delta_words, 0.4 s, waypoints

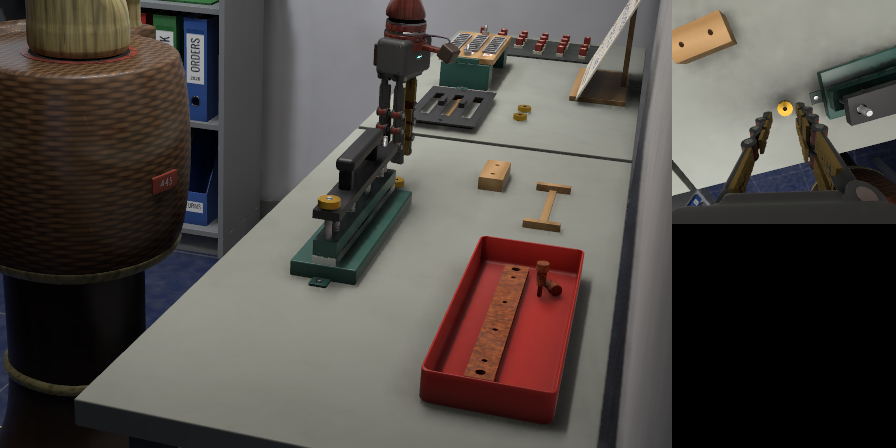R 124 505 1653, 0 100 0, -54 0 -84, 37. Base. Camera 574, 2 36 93, 100 -5 0

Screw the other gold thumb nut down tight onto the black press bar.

R left 1 down 31 near 1 cw 6 close 1 B500500500
